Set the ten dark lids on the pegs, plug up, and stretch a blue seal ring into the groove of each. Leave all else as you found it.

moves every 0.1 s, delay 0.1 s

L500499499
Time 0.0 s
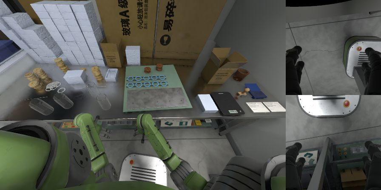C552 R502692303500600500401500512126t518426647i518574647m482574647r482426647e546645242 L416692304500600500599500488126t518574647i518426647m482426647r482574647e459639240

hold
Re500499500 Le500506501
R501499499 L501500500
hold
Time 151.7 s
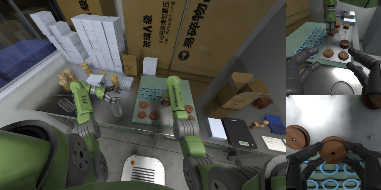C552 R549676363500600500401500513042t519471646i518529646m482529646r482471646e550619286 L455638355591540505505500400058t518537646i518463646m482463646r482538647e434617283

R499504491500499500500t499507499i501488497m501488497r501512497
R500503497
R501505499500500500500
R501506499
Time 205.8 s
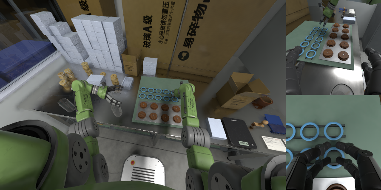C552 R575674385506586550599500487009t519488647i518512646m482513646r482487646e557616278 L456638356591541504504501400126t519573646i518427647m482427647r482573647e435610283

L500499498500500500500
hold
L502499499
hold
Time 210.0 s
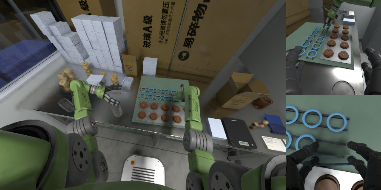C552 R577675377495588547599499512059t519463647i518537647m482540647r482460647e559617273 L455638356591540504504501400126t519573646i518427647m482427647r482573647e433608285

R508499452494460497500
R507500452493460495500r500494500e508500491
R507502453492460493500m500506500e505500494
R507503453491461490500r500495500
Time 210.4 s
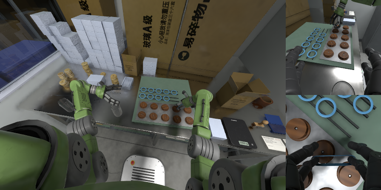C552 R579675357478592532577497563059t519463647i518538647m482540647r482460647e562617267 L455637356591540504504501400126t519573646i518427647m482427647r482573647e433608285

R506503453490462488500m500505500
R506503452490462486500r500496500
R505503452490462485500m500505500
R504503462492470488500m500505500
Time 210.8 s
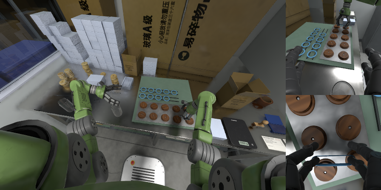C552 R582676337484598509533496594059t519463647i518538647m482539647r482461647e561617262 L455638356591540504504500400126t519573646i518427647m482427647r482573647e433608285

R502502480495485494500r500495500
Rm500505500
Rr500495500
Rm500504500r500495500
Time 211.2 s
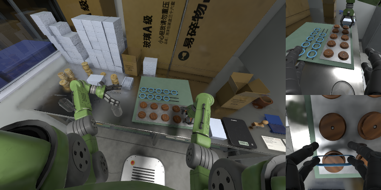C552 R583677330491600501513500599059t519463647i518538647m482539646r482461647e559618258 L455638356591540504504501400126t519573646i518427647m482427647r482573647e433608285

hold
Rr500495500
hold
R500505499501499500500r500495500
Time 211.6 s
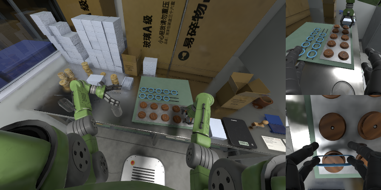C552 R583677330491600501513500599059t519463647i518538647m482538646r482462646e559618258 L455638356591540504504501400126t519573646i518427647m482427647r482573647e433608285

R499512499m500505501
R499516499
R500515499
R503509499
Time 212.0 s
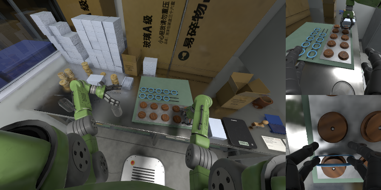C552 R583682330491600501512500599059t519463647i518538647m482538647r482462646e559620258 L455638356591540504504501400126t519573646i518427647m482427647r482573647e433608285

R505503498
R506499498500500501500r500495501
R507498498501500502500
R508497498501500503500
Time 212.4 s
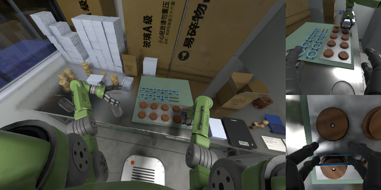C552 R585683330490600501512500599059t519463647i518538647m482538647r482462646e559621258 L455638356591540504504501400126t519573646i518427647m482427647r482573647e433608285

R509497498m500506500
R510497498500500502500
R511498498500500503500
R513498497501500503500
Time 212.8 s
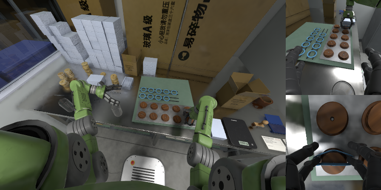C552 R588683329487599502512500599059t519463647i518538647m482537647r482462647e561620259 L455638356591540504504501400126t519573646i518427647m482427647r482573647e433608285

R513497497501500504500
R514497497500500504500
R514497498500500503500r500494500
R514496498501500503500
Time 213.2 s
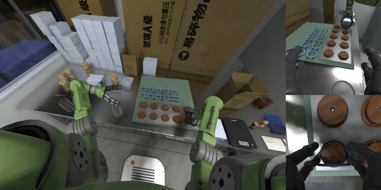C552 R593682329481598502512500599059t519463647i518538647m482537647r482463647e564619261 L455638356591540504504501400126t519573646i518427647m482427647r482573647e433608285

R514496497501500504500m500507500
R514496497501500505500
R513496498501500506500r500493500
R510496498501500506500
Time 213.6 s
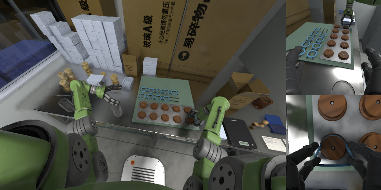C552 R598681328474597504512499599059t519463647i518538647m482538647r482463647e568618263 L455638356591540504504501400126t519573646i518427647m482427647r482573647e434608285

R507496498501500506500
R505496499501500507500m500507499
R504496499501500507500
R504497499501500506500r500492499
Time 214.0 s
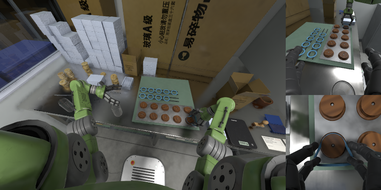C552 R599680328465593505512499599059t519463647i518538647m482538646r482463647e572616265 L455638356591540504504501400126t519573646i518427647m482427647r482573647e433608285

R504497498501500507500m500507500
R505497498501500509500
R506497498501500510500
R508498499502500513500
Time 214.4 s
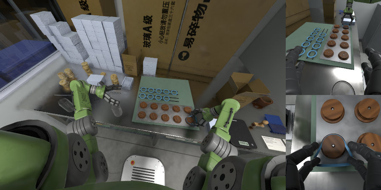C552 R600679328454588506513499599059t519463647i518538647m482540646r482461646e577614267 L455638356591540504504501400126t519573646i518427647m482427647r482573647e433608285

R508500498502500516500m500498500r500501500e527497512 Le500499501
R506500499502500512500m500495501r500505501
R502499499501500505500r500506501
Rm500496500
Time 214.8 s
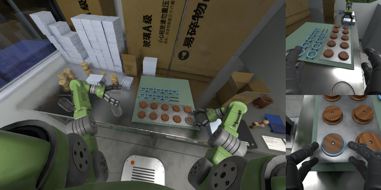C552 R601678328439579508513499599059t519463647i518538647m482541647r482459646e585611270 L455637356591541504504501400126t519573646i518427647m482427647r482573647e433607285

Rr500502500
hold
hold
hold
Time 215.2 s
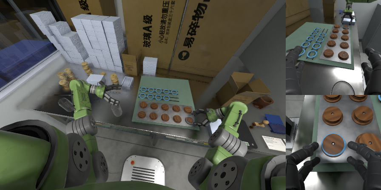C552 R602677328439579508513499599059t519463647i518538647m482538646r482462647e585611271 L455637356591540504504501400126t519573646i518427647m482427647r482573647e433607285

hold
hold
hold
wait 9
R494499500500500499500t500495500i500505500m500505500r500495500
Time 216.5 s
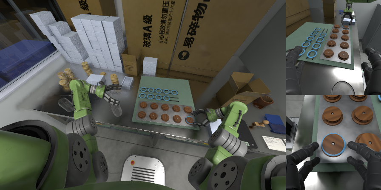C552 R602677328439579508513499599059t519463647i518538647m482538646r482462647e585611271 L455637356591541504504501400126t519573646i518427647m482427647r482573647e433607285

R489499501t500494500i500506500m500506500
R486498502499500498500r500495500
R486498502499500497500
R486499502
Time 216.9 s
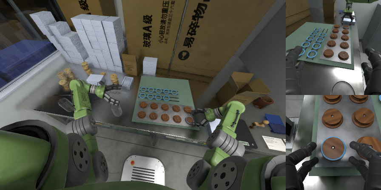C552 R598677328440580508512500599069t519457647i518542647m482543646r482458647e582612270 L455637356591541504504501400126t519573646i518427647m482427647r482573647e433607285

R488500501500500498500
R493507501
R497514499
R498512496
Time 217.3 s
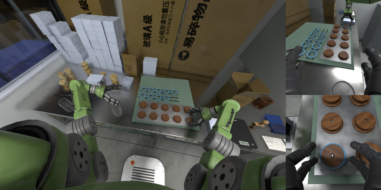C552 R594678329443582507512500599071t519457647i518543647m482544646r482457647e579613268 L455637356591540504504501400126t519573646i518427647m482427647r482573647e433607285

R498504493
R498498493
R499496495
R499495497
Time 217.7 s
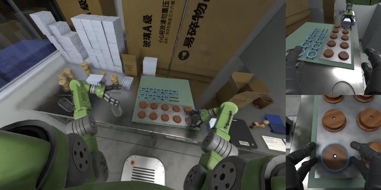C552 R593681327443582507513500599071t519457647i518543647m482544646r482457647e577615267 L455637356591541504504501400126t519573646i518427647m482427647r482573647e433607285

R499494498
R500494499
R500494499m500498500
R500493501
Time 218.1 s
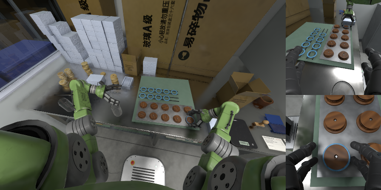C552 R593679327443582507512500599071t519457647i518543647m482545646r482457647e577614266 L455637356591540504504501400126t519573646i518427647m482427647r482573647e433607285

R502493503m500497500
R510495502m500498500
R519498500500500501500m500500501
R523500498m500501500
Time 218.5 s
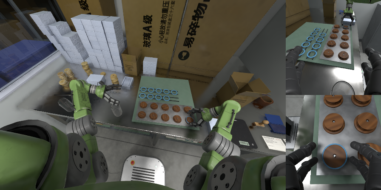C552 R594677328443582507512500599071t519457647i518543647m482543646r482457647e579612268 L455637356591540504504501400126t519573646i518427647m482427647r482573647e433607285

R522500498500500501500
R513500498
hold
hold
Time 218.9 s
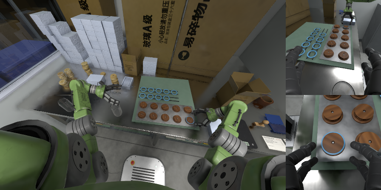C552 R602677328441581507512500599071t519457647i518543647m482544647r482457647e585610271 L455637356591541504504501400126t519573646i518427647m482427647r482573647e433607285

hold
R500499499
R500498500500501500500t500503500i500497500m500497500r500503500
R495490505499504498500t500508500i500492500m500491500r500508500
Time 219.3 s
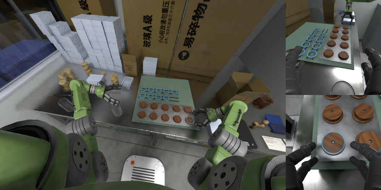C552 R603677328442581507512500599071t519457647i518543647m482544646r482457647e585610271 L455637356591540504504501400126t519573646i518427647m482427647r482573647e433607285

R489483512497509495500t500512500i500488500m500488500r500512500
R481486521495515491500t500512500i500488500m500488500r500512500
R474493528494521488500t500512500i500488500m500488500r500512500
R470497532493524487500t500512500i500488500m500488500r500512500
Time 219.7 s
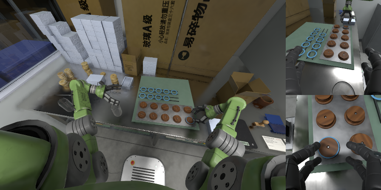C552 R599673333449585510525503597049t519468647i518533647m482533647r482467647e579609269 L455637356591541504504501400126t519573646i518427647m482427647r482573647e433607285

R471497533493524487500t500512500i500488500m500488500r500512500
R471498534493524487500t500512500i500488500m500488500r500512500
R472498534494524488500t500505500i500493500m500490500r500506500
R472498533496524490500t500504500i500495500m500495500r500506500
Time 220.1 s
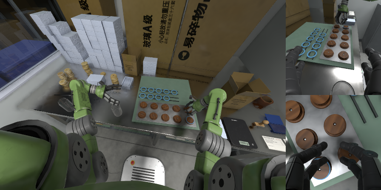C552 R587672347471594515557505582021t519483647i518519647m482520647r482480647e568610270 L455637356591540504504501400126t519573646i518427647m482427647r482573647e433607285

R472499533498525493500t500503499i500497499m500497499r500504499
R473499532502526496500t500509496i500488495m500489495r500513495
R473499532505526498500t500502499i500497499m500497499r500503499
R473501531508526500500t500505498i500491497m500491497r500509497
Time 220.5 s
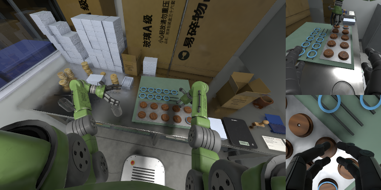C552 R576672361487597519582500557008t519489645i518513645m482512645r482488646e562609275 L455637356591540504504500400126t519573646i518427647m482427647r482573647e433607285

R473501531510527502500t500496503i500504503m500504503r500495503
R474501532513527503500t500496502r500496502
R473500532514527504500
R473501532514527504500
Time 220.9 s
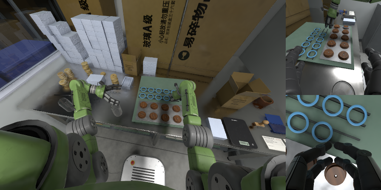C552 R565672375496594534598496521006t519489646i518511646m482510646r482489646e556611277 L455637356591540504504501400126t519573646i518427647m482427647r482573647e433607285

R475501530513525503500i500501500
R484501518509516502500
hold
R501500499
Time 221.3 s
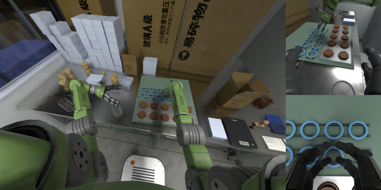C552 R556672387506587549599500489010t519487647i518513647m482512647r482488646e551613279 L455637356591540504504500400126t519573646i518427647m482427647r482573647e433607285

hold
hold
hold
hold
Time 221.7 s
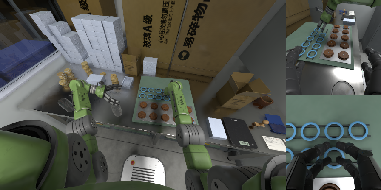C552 R555673388506587550599500488010t519487647i518513647m482512647r482488646e551613279 L455637356591540504504501400126t519573646i518427647m482427647r482573647e433607285

R501500499
hold
hold
R501500498
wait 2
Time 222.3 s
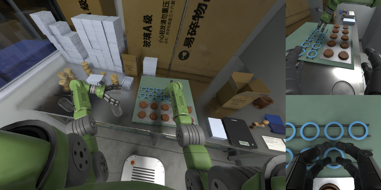C552 R556673387506587549599500488010t519487647i518513647m482512647r482488646e551613279 L455637356591540504504501400126t519573646i518427647m482427647r482573647e433607285

R501509500500501500500
R501518500
R501521499
R501516499501500500500
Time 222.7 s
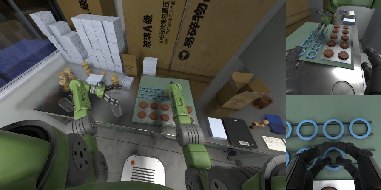C552 R556678388506587549599500487010t519487647i518513647m482512647r482488646e551614280 L455637356591540504504501400126t519573646i518427647m482427647r482573647e433607285

R501513499
R501511498
R500507499
hold
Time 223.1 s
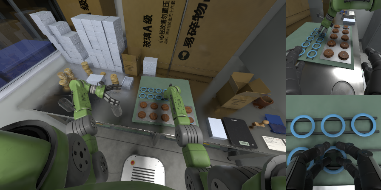C552 R556683388507586550599500487010t519487647i518513647m482512647r482488646e551616280 L455637356591540504504501400126t519573646i518427647m482427647r482573647e433607285

R500502499m500501500
hold
Rt500498500i500503500m500504500r500496500
Rt500495500i500505500m500507501r500492501
Rm500508501r500491501
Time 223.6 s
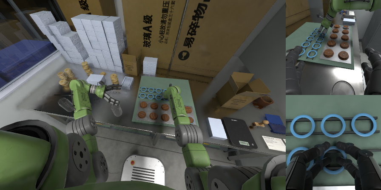C552 R556683388507586550599500487012t519486647i518514647m482513646r482487646e551616280 L455637356591540504504501400126t519573646i518427647m482427647r482573647e433607285

Rm500509501r500491501
Rt500498500i500503500m500509501r500492501
Rt500495500i500506500m500512501r500489501
Rm500511501r500489501
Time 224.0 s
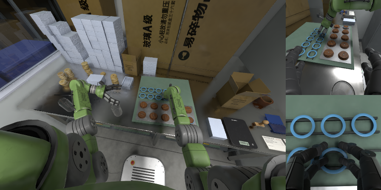C552 R556683388507586550599500487021t519481647i518518647m482520646r482481646e551616280 L455637356591540504504501400126t519573646i518427647m482427647r482573647e433607285

Rm500510501
Rt500497500i500503500m500508501r500491501
Ri500503500m500508501r500492501
Rt500496500i500504500m500508501r500492501
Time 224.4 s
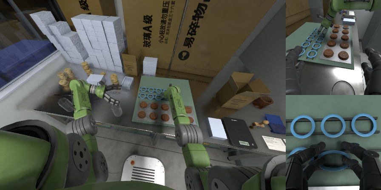C552 R556683388507586550599500487032t519476647i518524647m482527646r482473646e551616280 L455637356591540504504501400126t519573646i518427647m482427647r482573647e433607285

Rm500508501r500492501
Rt500497500i500503500m500508500r500492500
Rt500497500i500503500m500509500r500491500
Ri500503500
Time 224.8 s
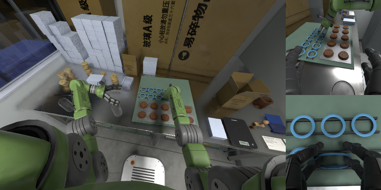C552 R556683388507586550599500487039t519472647i518527647m482530646r482469646e551616280 L455637356591540504504501400126t519573646i518427647m482427647r482573647e433607285

Rr500494501
Rt500497500i500503500m500508501r500492501
hold
R501500498t500496500i500503500m500508501r500491501
R501498498i500503500m500508501r500491501
R500494498t500497500i500503500m500509501r500491501
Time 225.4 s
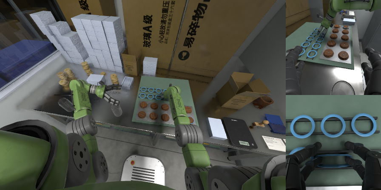C552 R556683388507586550599500487048t519468647i518531647m482534646r482466646e551616280 L455637356591540504504501400126t519573646i518427647m482427647r482573647e433607285

R500489499t500497500i500504500m500509501r500491501
R500484497500499500500t500497500m500509500r500491500
R501480488499491500500t500497500i500504500m500510500r500490500
R503478477498481500500
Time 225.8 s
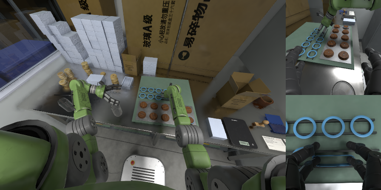C552 R556680387506587550599500488055t519464647i518535647m482537647r482463647e551615279 L455637356591540504504500400126t519573646i518427647m482427647r482573647e433607285

R504485465497470499500
R504494456496463499500
R504500452494460497500r500493500
R504501453493459496500
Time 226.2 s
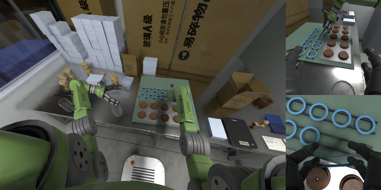C552 R557674374489588546597499525059t519463647i518538647m482539647r482461647e554615269 L455637356591540504504501400126t519573646i518427647m482427647r482573647e433607285

R503502454492460494500m500507500
R503502454491461491500r500494500
R502503453491461489500m500506500
R501504453490461487500
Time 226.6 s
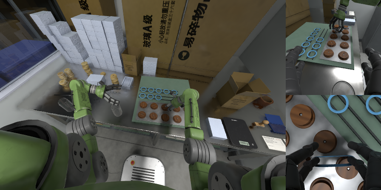C552 R558675355478594526568496573059t519463647i518538647m482539647r482461647e555614263 L455637356591540504504500400126t519573646i518427647m482427647r482573647e433607285

R501504453490462486500
R501503456491465486500
R501502471494477491500m500505500r500495500
R501501488
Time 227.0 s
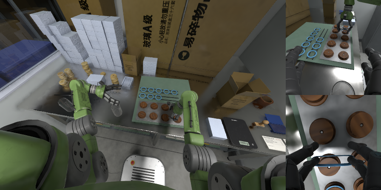C552 R558676336488599505521498598059t519463647i518538647m482539647r482461647e553614256 L455637356591540504504501400126t519573646i518427647m482427647r482573647e433607285

hold
Rr500495500
hold
R500500499m500505500
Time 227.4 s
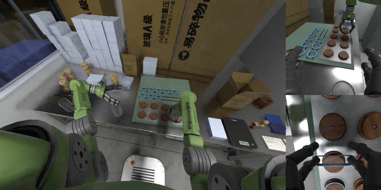C552 R559677333491600502513499599059t519463647i518538647m482539647r482461647e553614255 L455637356591540504504500400126t519573646i518427647m482427647r482573647e433607285

R500506499500499499500
R499512499499499499500
R499515499m500505500
R501514500r500495501
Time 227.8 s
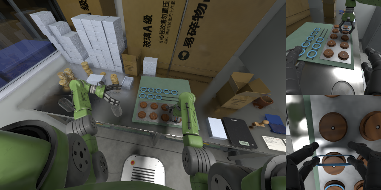C552 R558679333492600501512500599059t519463647i518538647m482538646r482462646e553615256 L455637356591540504504501400126t519573646i518427647m482427647r482573647e433607285

R503510498
R505503498m500505500
R506499498501500501500r500495500
R507497498501500502500r500495500
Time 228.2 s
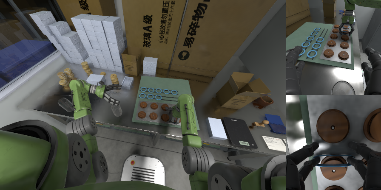C552 R559683333492600500513501599059t519463647i518538647m482538646r482462647e553616256 L455637356591540504504501400126t519573646i518427647m482427647r482573647e433607285

R508497498500500503500
R510497498500500503500
R511498498m500505501
R512498498501500502500
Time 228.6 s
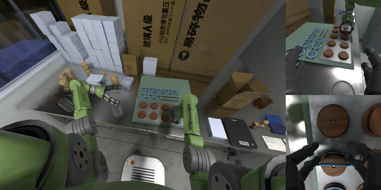C552 R562682333488599501513500599059t519463647i518538647m482538646r482462647e554616256 L455637356591540504504501400126t519573646i518427647m482427647r482573647e433607285

R513498497501500503500m500506501
R513497497501500504500
R513497497500500504500r500494500
R514497498500500503500
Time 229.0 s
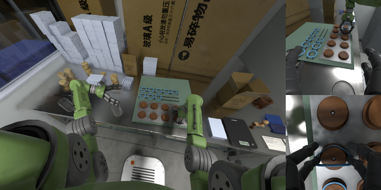C552 R567681332484599502513500599059t519463647i518538647m482538647r482463647e556616256 L455637356591540504504501400126t519573646i518427647m482427647r482573647e433607285

R514497498500500503500
R514496497501500504500
R514496497501500505500
R513495497501500506500r500493500
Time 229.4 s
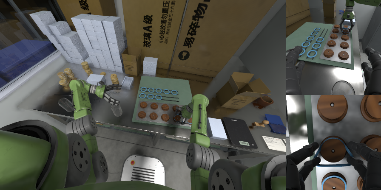C552 R572680331478598502512500599059t519463647i518538647m482537647r482463647e558615258 L455637356591540504504500400126t519573646i518427647m482427647r482573647e434607285

R510495498501500507500m500507500
R507496499501500507500
R506497499501500506500
R505497499501500506500
